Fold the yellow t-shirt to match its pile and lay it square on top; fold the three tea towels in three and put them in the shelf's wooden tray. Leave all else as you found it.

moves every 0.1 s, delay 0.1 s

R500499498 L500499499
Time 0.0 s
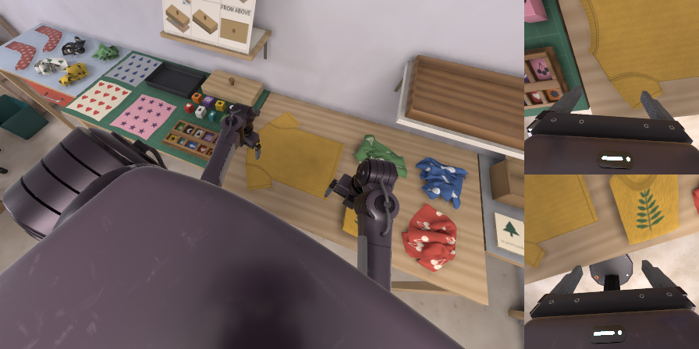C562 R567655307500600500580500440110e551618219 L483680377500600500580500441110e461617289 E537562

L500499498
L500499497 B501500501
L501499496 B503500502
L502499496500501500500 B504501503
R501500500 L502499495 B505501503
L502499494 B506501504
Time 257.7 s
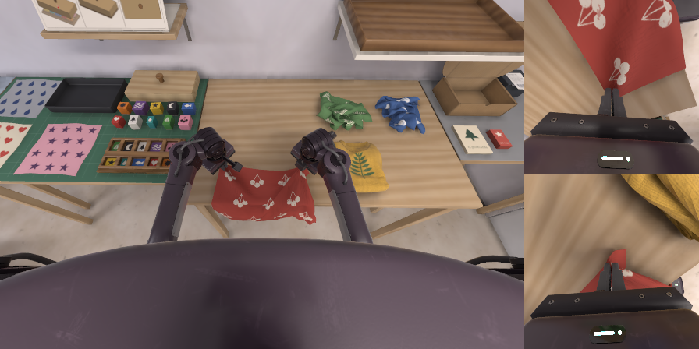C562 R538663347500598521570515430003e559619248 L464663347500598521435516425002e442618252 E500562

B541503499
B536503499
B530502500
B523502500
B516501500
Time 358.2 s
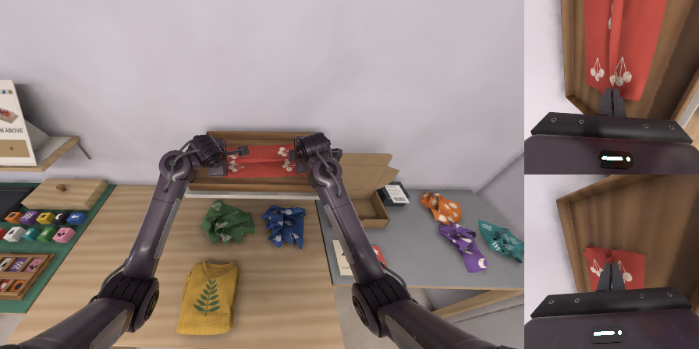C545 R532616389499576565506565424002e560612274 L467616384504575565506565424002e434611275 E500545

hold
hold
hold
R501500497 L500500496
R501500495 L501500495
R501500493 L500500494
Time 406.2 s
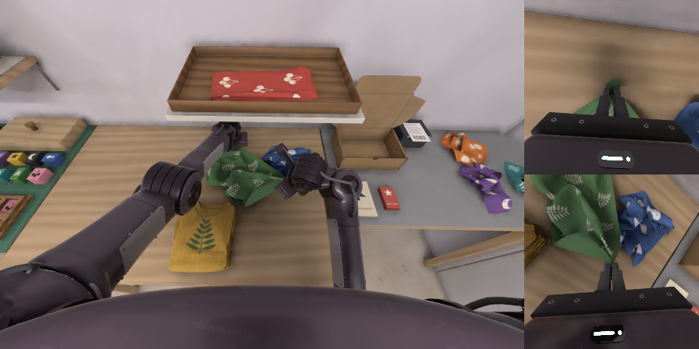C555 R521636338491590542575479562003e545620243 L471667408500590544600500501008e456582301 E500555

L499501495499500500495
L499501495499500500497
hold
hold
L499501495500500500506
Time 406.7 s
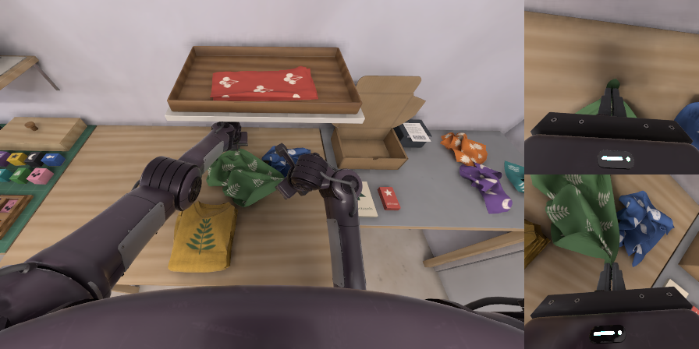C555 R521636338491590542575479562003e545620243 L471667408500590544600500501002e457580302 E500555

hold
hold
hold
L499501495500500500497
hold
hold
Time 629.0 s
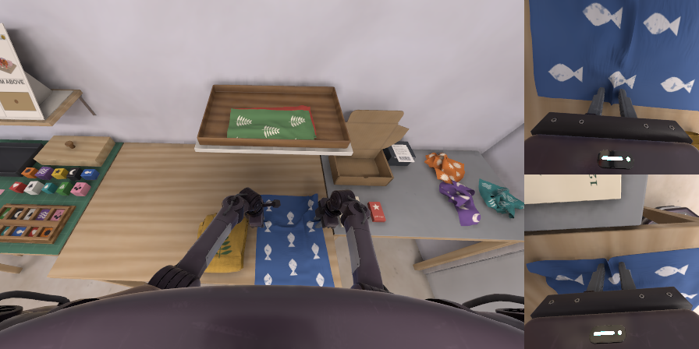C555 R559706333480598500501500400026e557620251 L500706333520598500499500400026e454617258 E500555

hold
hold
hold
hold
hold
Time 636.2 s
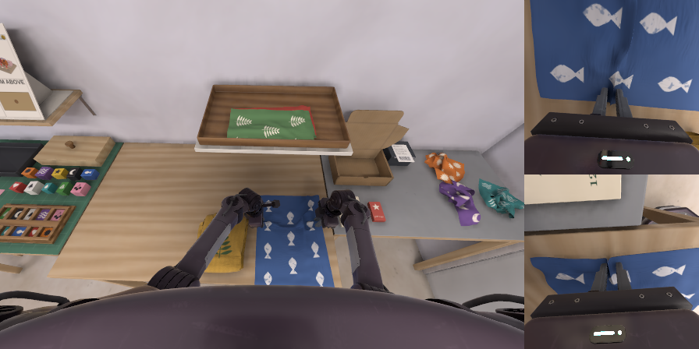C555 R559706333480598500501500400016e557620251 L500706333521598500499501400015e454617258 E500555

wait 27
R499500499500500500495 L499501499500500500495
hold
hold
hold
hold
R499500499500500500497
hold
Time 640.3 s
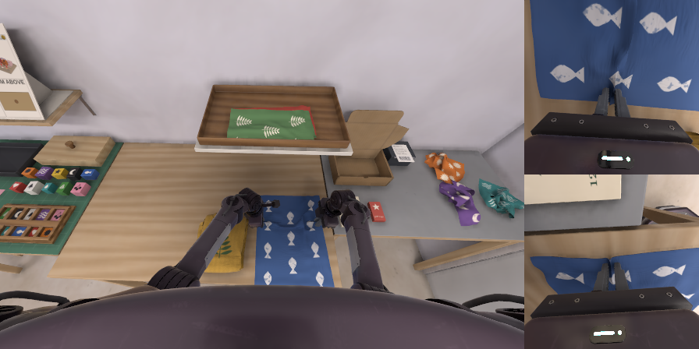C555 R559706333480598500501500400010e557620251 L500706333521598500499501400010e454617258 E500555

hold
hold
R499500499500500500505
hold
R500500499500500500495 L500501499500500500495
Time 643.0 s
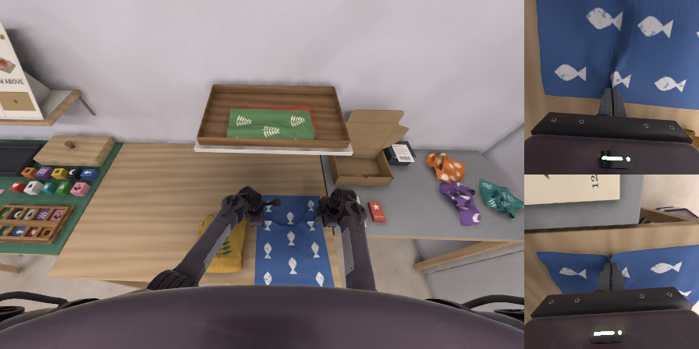C555 R559702333482598501501501400002e552620248 L500702333519598501500501400002e453618256 E500555

R499486500 L500486499501500501500
R499485500501500499500 L500485500
R500483499502500498500 L500483500502499501500
R500481499503500498500 L500480499503499501500
R499477499503500498500 L500478498503500501500
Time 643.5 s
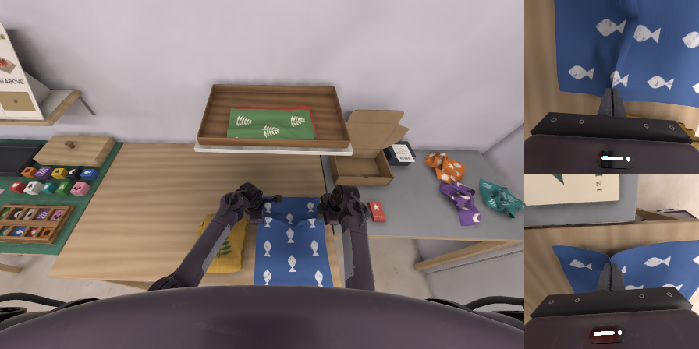C555 R559694333484599503501504400002e550621245 L500694333518598504501504400002e453619253 E500555

R499475498504500498500 L499476499504500501500
R499473499504501498500 L499474499504500502500
R499473499504501498500 L499472499504500502500
R499471500505500498500 L500471500505500502500
R500470500506500498500 L500470500506500502500
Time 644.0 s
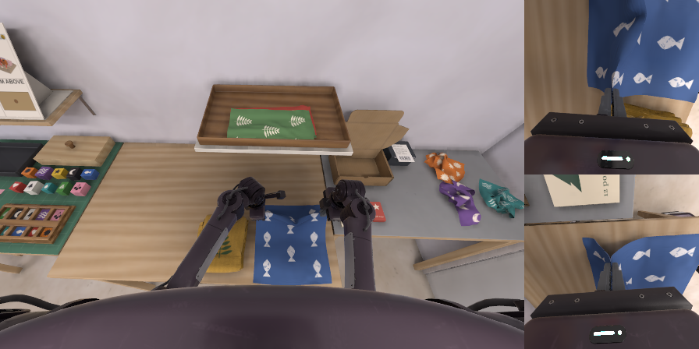C555 R559680333488599511501511401002e548621239 L500680333515598511501511401002e451620248 E500555

R500469500508500498500 L500469500507500501500
R500469501508500498500 L499468501508500501500
R499467502509500498500 L499467502509500502500
R499466503509501498500 L499466504509499502500
R499465504509501498500 L499466504509499501500
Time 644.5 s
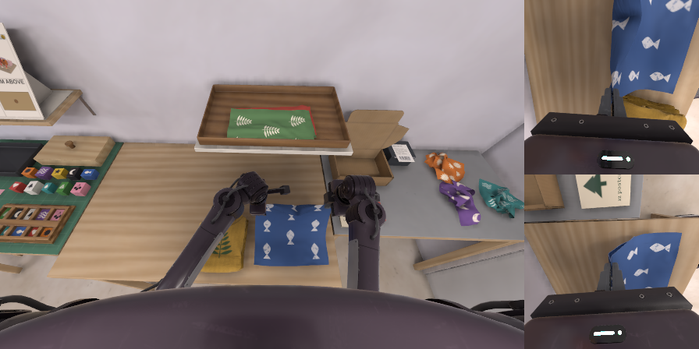C555 R559663334492596526501526403002e546620233 L500663334511596526501526403002e445621246 E500555

R499464505510501498500 L499465505510500501500
R498464506511500499500 L499463506511500502500
R498463506512500499500 L498463506512499502500
R497462507512501498500 L496463507512499501500
R496462507512501498500 L495462507512500501500
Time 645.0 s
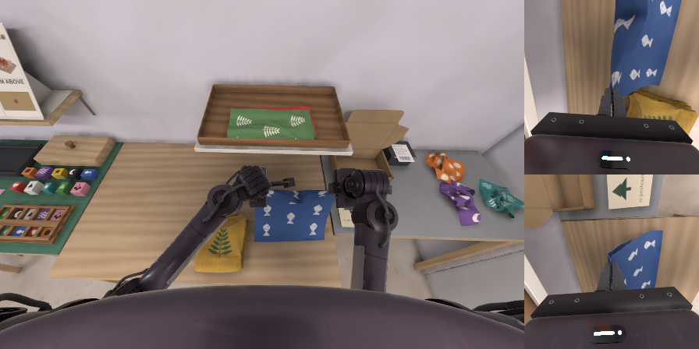C555 R559643338495589545501545411002e544620229 L500643338508589545501545411002e434619252 E500555

R495462507512501499500 L495461507511499501500
R494460507511501499500 L494460508511499501500
R492460508511501499500 L492460508511500501500
R490460508511501499500 L490460508511499501500e483488518
R489460507511500499500 L490460507511499501500
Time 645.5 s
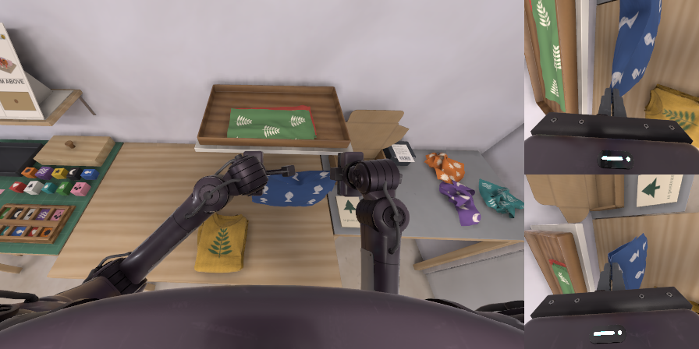C555 R555621342498578563500563422002e552621227 L496621343506578563501563422002e425614261 E500555

R489460506511500499500 L490460507511500501500
R489461505510500500500 L489461505509500501500
R490461504508500500500 L489461504508499500500
R489461504508500500500 L489462504508500500500
R489462504508500500500 L488462504508500500500
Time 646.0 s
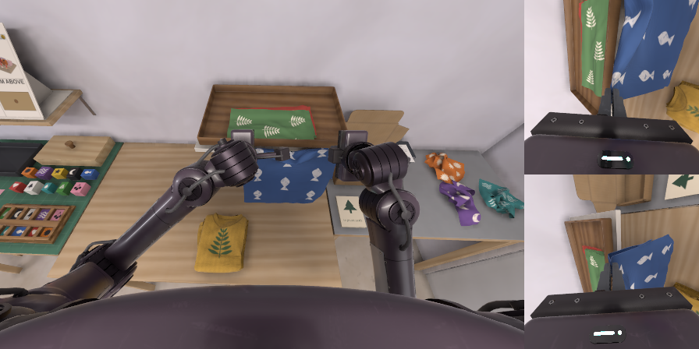C555 R549599346499565576501576435002e565621234 L490599346505565576501576435002e419610268 E500555

R489463503508500500500 L489463503508500500500
R489464502508500500500 L490463503508500500500
R490464502508500500500 L491465503507500500500
R491466502507500500500 L491466502507500500500
R492467502507500500500 L492467502508500500500
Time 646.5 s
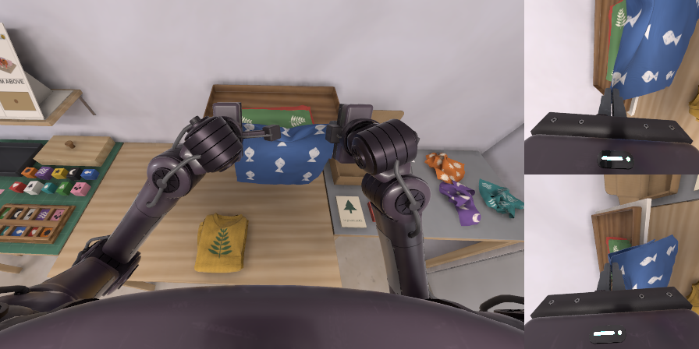C555 R544580348499554584500584446002e575618249 L485580348505554584500584446002e421609271 E500555

R493468502507500500500e498494524 L493468502507499500500
R493470502506499500500e493495523 L493470502506499500500
R494471502505499500500e493494524 L494471502506500500500
R495472502505500500500e494493524 L495472502505500500500
R496473501505500500500e494491522 L496473502504500500500
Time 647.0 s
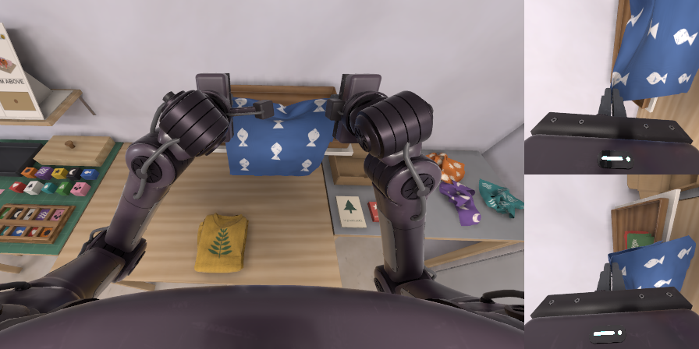C555 R540563349499544590501590456002e574615262 L481563350504544590500590456002e424606276 E500555

R497475501504500500500 L496475501504500500500
R497476501504500500500 L496476501505500500500
R496477501504500500500 L497477501504500500500
R496479501504500500500 L497478501504500500500
R497480501504500500500 L497479500504500500500
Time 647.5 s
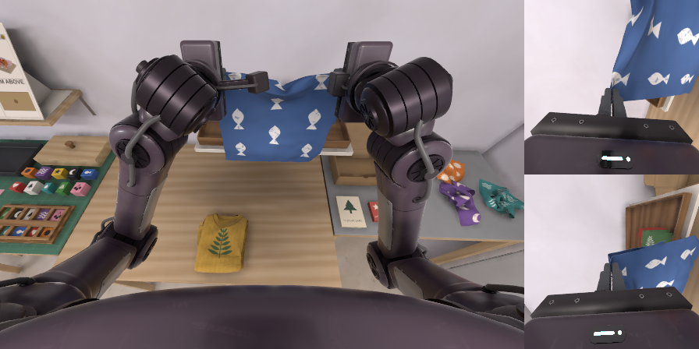C555 R538550351499537593500593463002e571610273 L479550352505537593501593462002e430604282 E500555

R498481500503500500500 L498481500503500500500
R499482500503500500500 L498483500503500500500
R499483500503500500500 L498483500503500500500
R499484500503500500500 L499485500503500500500
R499487499 L499487500
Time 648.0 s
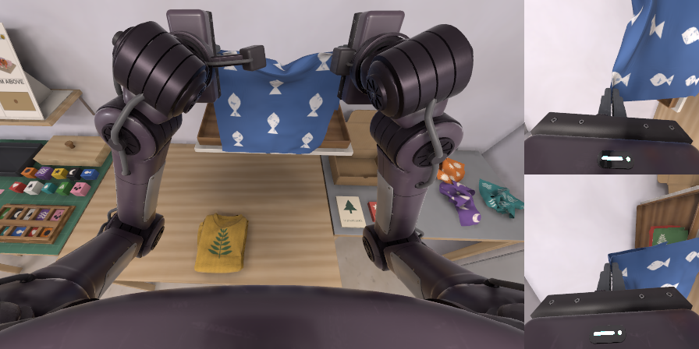C555 R537540352499532595500595468002e569606281 L478540352505532595500595468002e433601286 E500555

R499492499502500500500 L499492499502500500500
hold
L500499498
R500499498500500500500
hold
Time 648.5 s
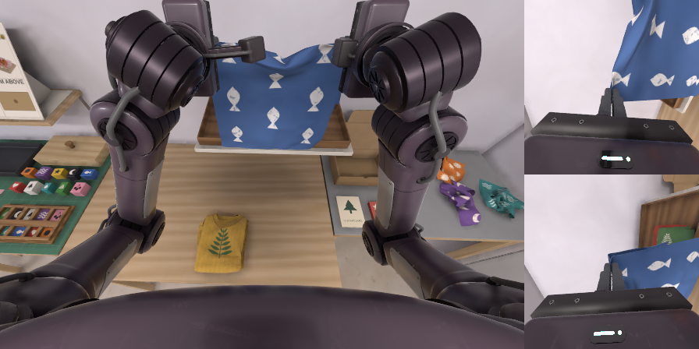C555 R537538352499530595500595470002e569604283 L478538353505530595500595470002e434600288 E500555

hold
hold
hold
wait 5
R500504499500500500500 L500504499499500500500
R500509499499500500500 L499508499
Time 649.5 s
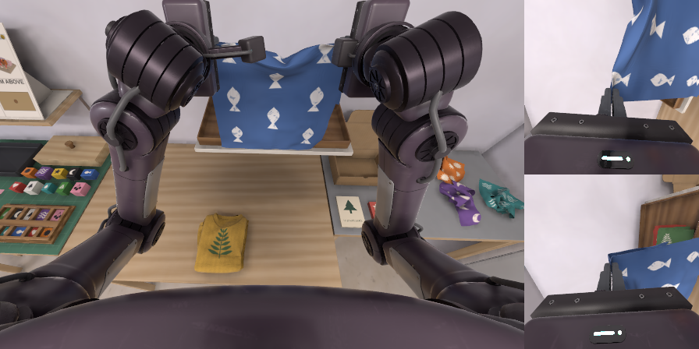C555 R537538352499531595500595469002e568604283 L478538353505530595500595470002e434600288 E500555

R501511499 L499511500
R501511500499500500500 L499511500499500500500
R500511501 L500511501
R500510501499500500500 L500511501499500500500
R501509502 L499509502
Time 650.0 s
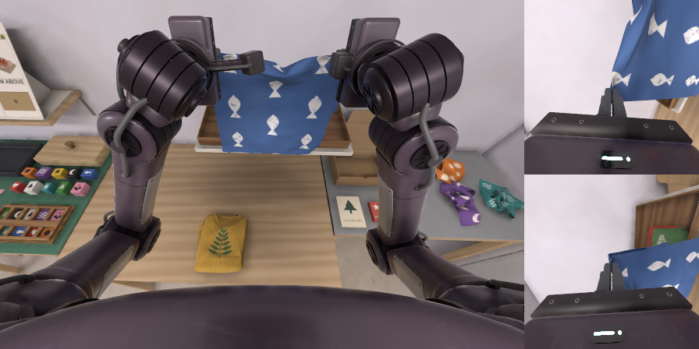C555 R538544353499533595500595467002e571607279 L478544354505532595501595468002e431602285 E500555

R501508503499500500500 L500507503499500500500
R500505504 L500506504
R500504505499500500500 L500504505499500500500
R500503507 L499503507
R500502509 L500502509
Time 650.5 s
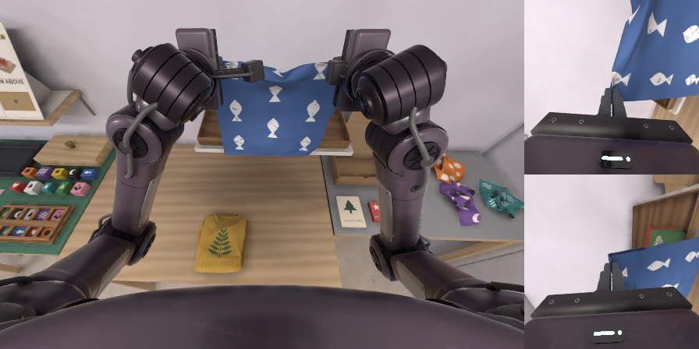C555 R538548356499535594500594465002e572608277 L478548356504534594500594466002e429603283 E500555

R499502511500500500500 L500502511500500500500
R499502513 L499502513499500500500
R500501515499500500500 L499501515
R500501517 L500501517
R499501518 L500501518500500500500
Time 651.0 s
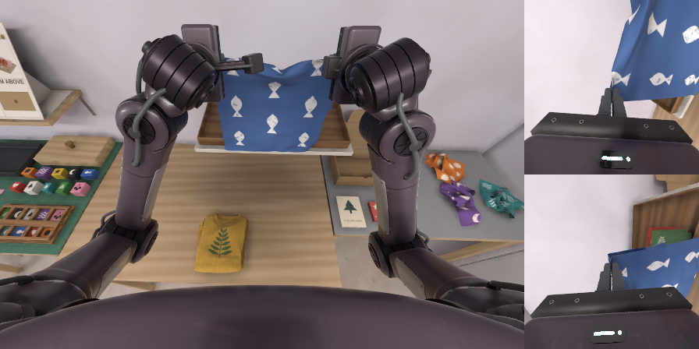C555 R538550363499536593500593464002e571607278 L478550364505536593500593464002e430602284 E500555

R500502518500500500500 L499501518
R500502517 L500502517499500500500
R500502517499500500500 L500503517
R500503517 L500502516
R500503517 L499503516499500500500
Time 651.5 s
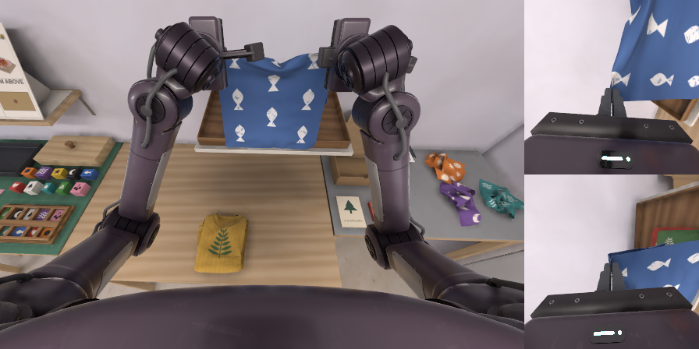C555 R538551374499537593500593463002e570605282 L478551374504537593500593463002e431600287 E500555

R499504516499500500500 L499505517
R500505517 L500505517499500500500
R500505517499500500500 L500505517499500500500
R500506517 L500505517499500500500
R499505518499500500500 L500506518499500500500
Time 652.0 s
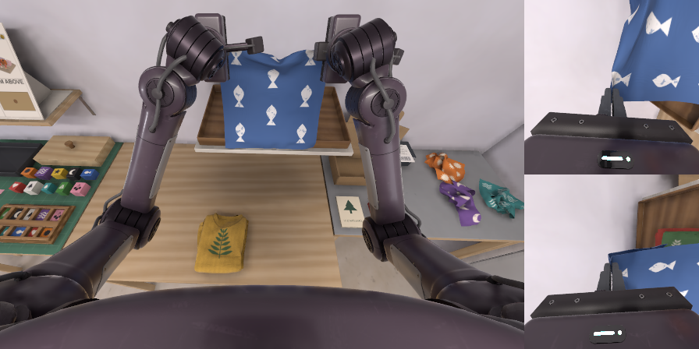C555 R538554384499540592500592460002e568602285 L477554385504539592500592460002e432597289 E500555

R500506518 L499506518499500500500
R500507517499500500500 L499507517499500500500
R500507516499500500500 L500507516499500500500
R499507516499500500500e498493508 L500507516499500500500
R499508516498500500500e498492508 L500508516498500500500
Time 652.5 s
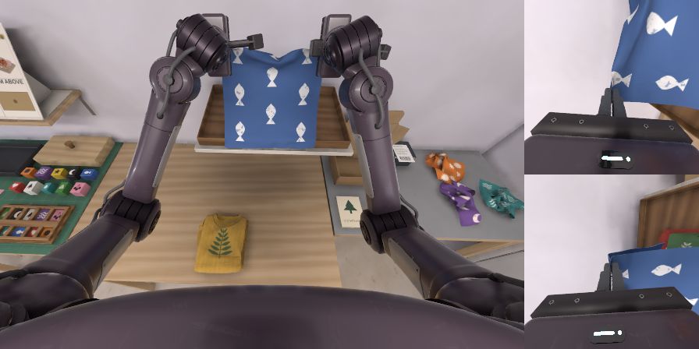C555 R537558394499542591500591458002e567600288 L477558395504542591500591458002e432594292 E500555

R500509515498500500500e497492508 L500509515498500500500
R500510515498500500500e496493507 L499510515498500500500
R500510514498499500500e496493507 L499510514498500500500
R500511514497500500500 L500510514498500500500
R500512514497500500500 L500511514497500500500
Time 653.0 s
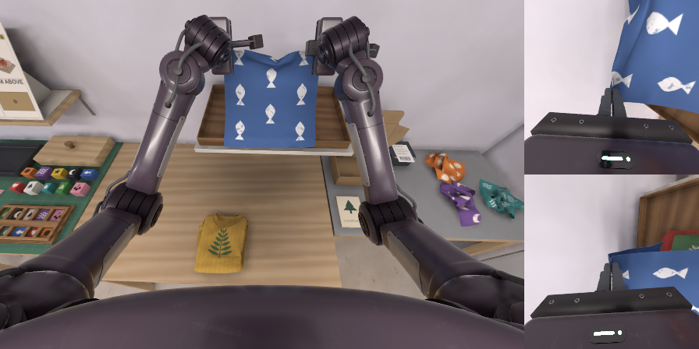C555 R537564404499546589501589454002e566597291 L477564405504545589500589455002e434592294 E500555

R500511514498500500500 L500511514497500500500
R500510513498500500500 L500510513498500500500
R499509513498500500500 L500510513498500500500
R499509514 L499509514
R500509515499500500500 L499509515499500500500
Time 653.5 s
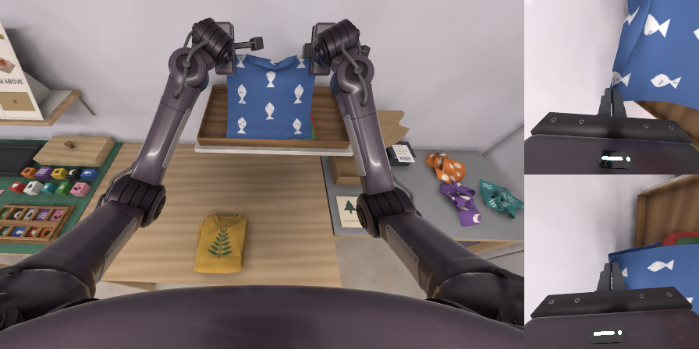C555 R537570413499550587500587450002e564593294 L477571413504550587500587450002e436588297 E500555

R500508516499500500500 L500509515
R500508515499500500500 L500508515499500500500
R500508511499500500500 L499508512
R500508507499500500500 L499507507499500499500
R500507502498500500500 L500507501498500499500
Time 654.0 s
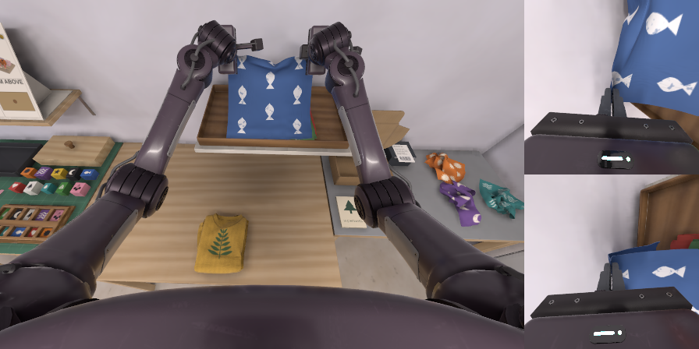C555 R537576421499552585500585448002e562589297 L477576422504552586500586448002e438584300 E500555

R500506497498500500500 L500506497498500500500
R500505493497500500500 L500506494497500500500
R500506491497500500500 L500506491497500500500
R500506489497500500500 L500506489497500500500
R500507488497500500500 L499507488497500500500
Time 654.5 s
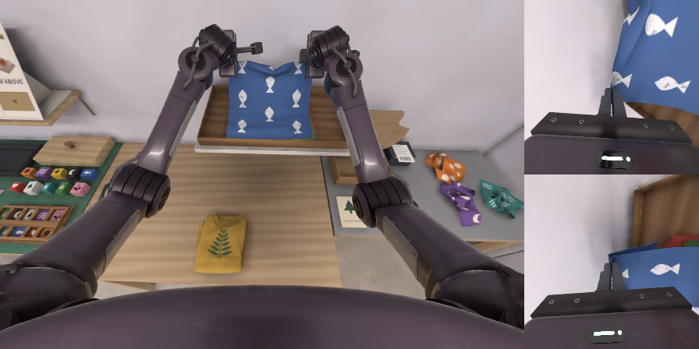C555 R537580421499556583500583444002e562590297 L477580422504555583501583444002e439584300 E500555

R500506487497500500500 L499506487497500500500
R500506487497500500500 L500507486497500500500
R500507487497500500500 L500507487497500500500
R500508487497500500500 L500507487497500500500
R500509486497500500500 L500508486497500500500
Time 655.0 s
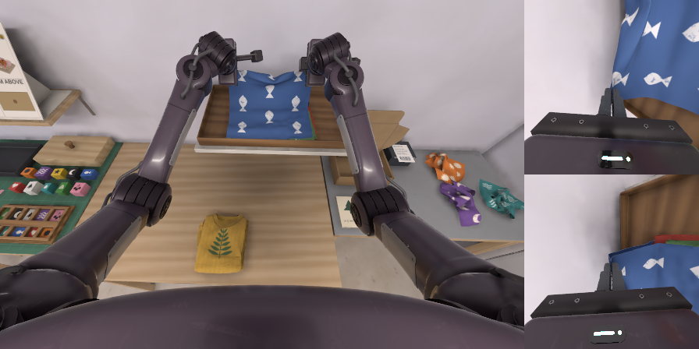C555 R537584415499560580500580440002e561594294 L477584415504560580501580440002e439589297 E500555

R500509486497500500500 L500509486497500500500e504508494
R500509485497500500500 L500509486497500500500
R500508485497500500500 L500509485497500500500
R500509486497500500500 L500508485497500500500
R500508486497500500500 L500509485
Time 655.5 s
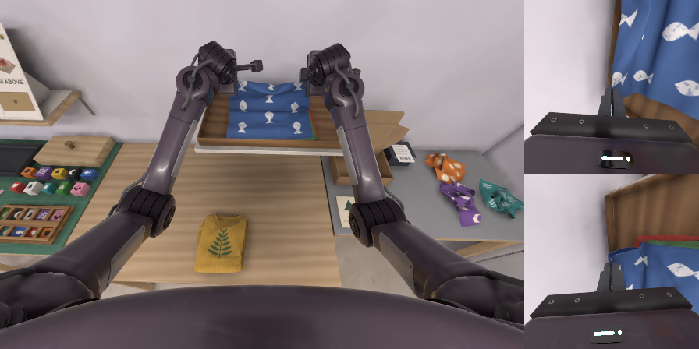C555 R537590408499565576500576435002e561599290 L477589408504564576501577436002e440594293 E500555

R500508486 L500508486498500500500
R500508487498500500500 L499508487497500500500
R500508488497500500500 L499507488497500500500
R500507489 L500507489
R499506490498500500500 L500507490498500500500
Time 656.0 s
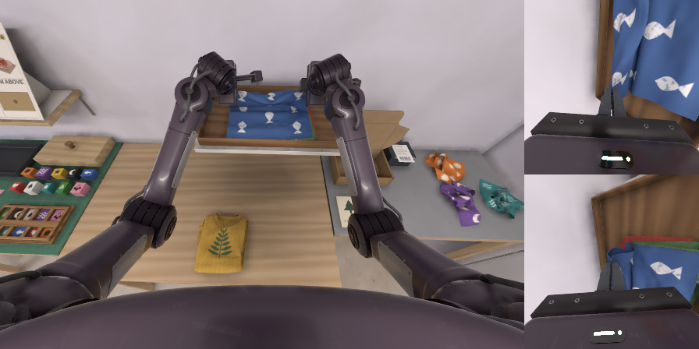C555 R537594401499568573500573432002e561603285 L477594402505568573501573432002e440599289 E500555

R500505490 L500506490
R500505490499500500500 L500505491499500500500
R500505491499500500500 L500505491499500500500
R500504492498500500500 L500504492498500500500
R500504492 L500504492
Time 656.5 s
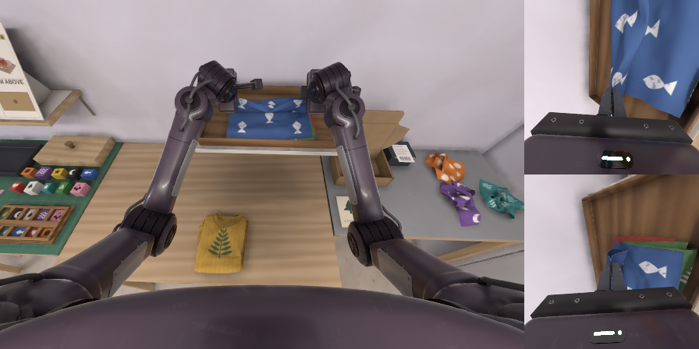C555 R537598397499570572501572430002e561605282 L477598397505570572501572430002e440602286 E500555

R500504493 L500504492499500500500
R500504493499500499500 L500503493499500500500
R500503493 L500503494499500500500
R500503494499500500500 L500503494499500500500
R500501496
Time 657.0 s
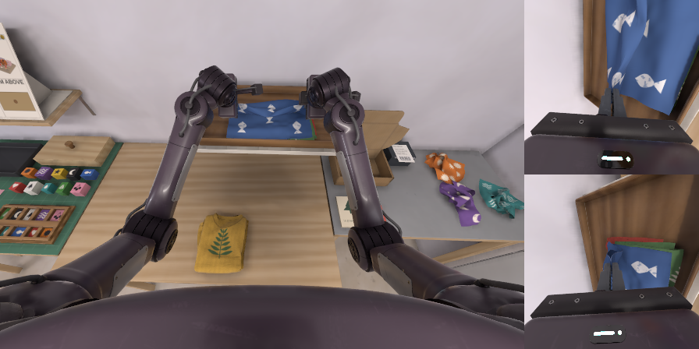C555 R537600393499571570501570429002e561607280 L477601394505571570501570429002e440604284 E500555

hold
hold
hold
L500499498
R500500498 L500500497
R499501496499500500500 L499501495499500500500
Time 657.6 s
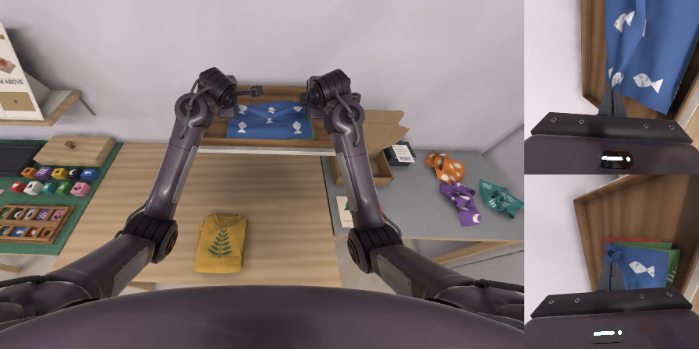C555 R537601393499572570501570428002e561607279 L477601393505572570501570428002e441604283 E500555

R499502494 L499502493
R499503494499500500500 L499503492499500500500
R500504493498500500500 L499504491498500500500
R500504492 L499504491
R499504492498500500500 L499504491499500500500
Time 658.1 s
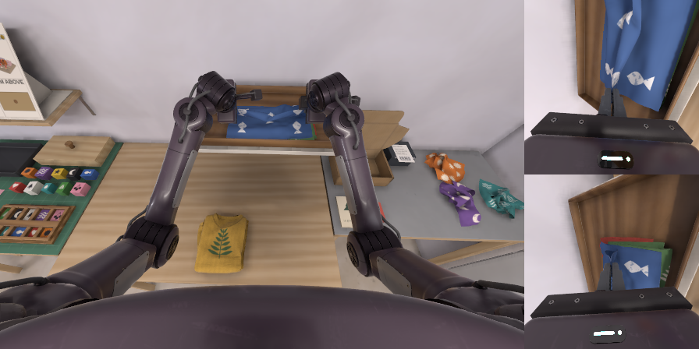C555 R537603390499573568501568427002e561608278 L477603390505573568501568427002e441606281 E500555

R499505492 L499504490498500500500
R499505491498500500500 L499505490498500500500
R500504490498500500500 L499504490498500500500
R500503491498500500500 L499504490498500500500
R500504491498500500500 L500504489498500500500
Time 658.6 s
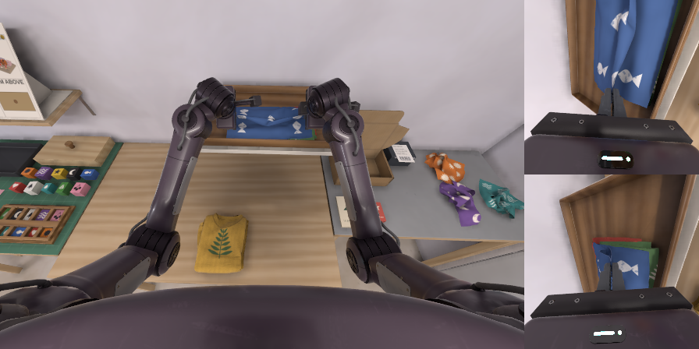C555 R537606386499576565501565424002e560610275 L477606385505575565501565424002e442608278 E500555

R500504490498500500500 L500504490498500501500
R500503490 L500503491498500500500
R500503491498500500500 L500503491498500500500
R500503492 L500503492
R500502493499500500500 L500502493499500500500
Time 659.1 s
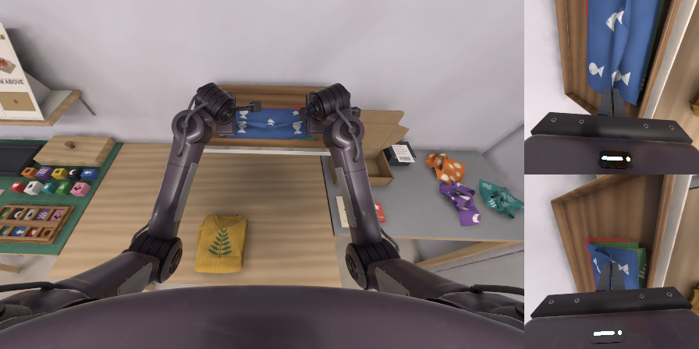C555 R537608382499578563501563422002e560612273 L477608381504578563501563422002e443610275 E500555

R500502493499500500500 L500502493
R500501495 L500501495499500500500
R500500497
hold
hold
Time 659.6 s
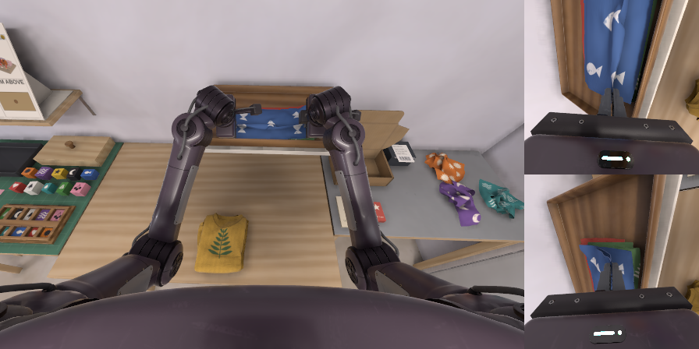C555 R537609380499578562501562422002e560613271 L477609379504579562501562421002e443611274 E500555

R500500497 L500500497
R500501496 L500501495
R500502495 L500502494
R499503494 L500503495
R499503495 L500503495
R500502496 L500502496
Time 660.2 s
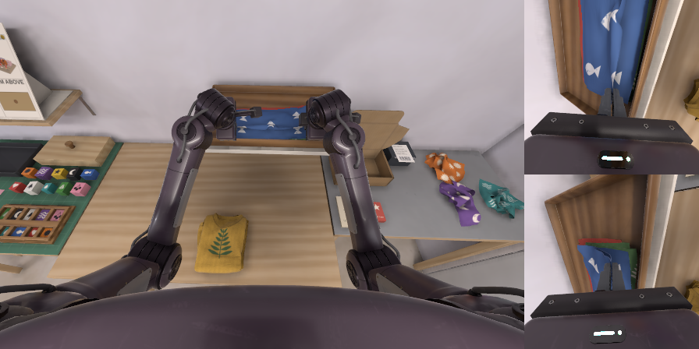C555 R537610378499578562501562422002e560614269 L477610378504579562501562421002e443612273 E500555

L499501497
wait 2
L500499499
R500499498500500500510 L500499499500500500510
R500499498500500500504 L500499499500500500504
R500499498500500500507 L500499498500500500507
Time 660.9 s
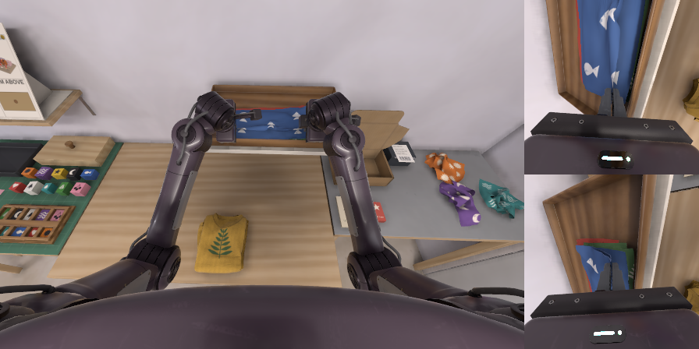C555 R537611377499578562501562422002e561614269 L477611377504579562501562421002e442612272 E500555

hold
L500499498
hold
hold
hold
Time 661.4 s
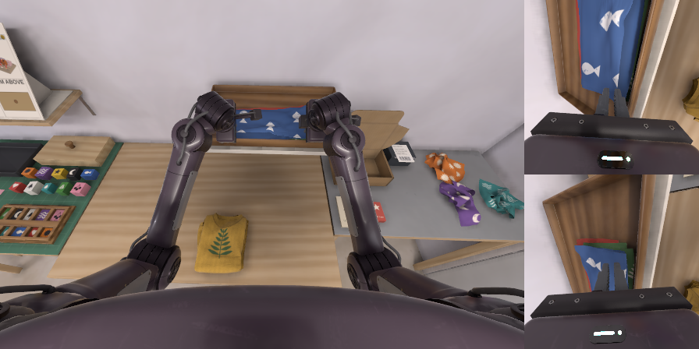C555 R537611377499579562501562421009e560614268 L477611377504579562501562421009e442612272 E500555

R500499499500500500504 L500499499500500500504
R500498498 L500498498
R500497498500500500505 L500497498500500500505
R499497497 L500497497
R500496496500500500504 L500496496500500500504
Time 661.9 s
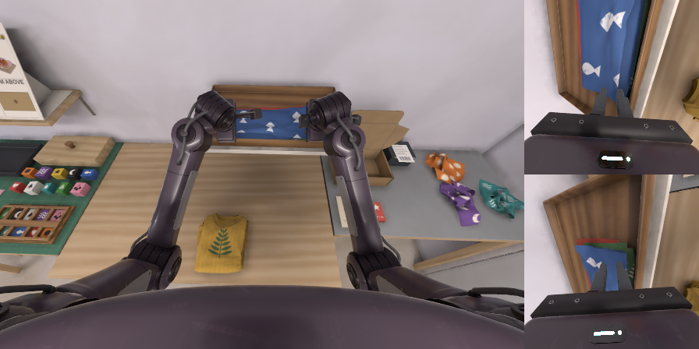C555 R537610377499579562501562421018e560614269 L477610376504579561501561421018e443612272 E500555

R500494494 L499494494
R500492493500500500503 L499492493501500500503
R500490491 L500490492
R500489490 L500489491
R500488491 L500488490
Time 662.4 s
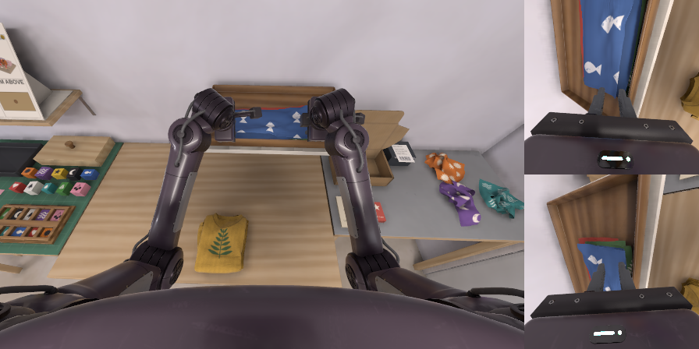C555 R537607374499579562501562421025e560614268 L477607373504578562501562422025e444613271 E500555

R500487491501501500504e497500502 L500488489501500500503
R500486490e497500502 L500486489
R500486488501500500500e497500501 L500486489
R500486488502500500500e497500499 L500486489501500500500
R500487488502500499503 L500487488502500500504
